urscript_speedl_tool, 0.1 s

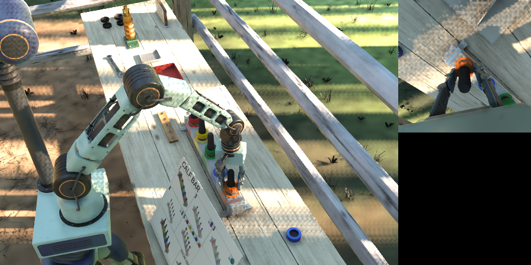R 56 1165 1063, 0 100 1, -97 0 25, 47. Base. Camera 1268, -3 65 76, 100 5 0

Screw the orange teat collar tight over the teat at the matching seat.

speedl(in_tool([-0.002, -0.004, 0.001, -0.04, 0.04, 2.25]), a=5)
rq_move(177)
set_base([0.000, 0.000, 0.00])
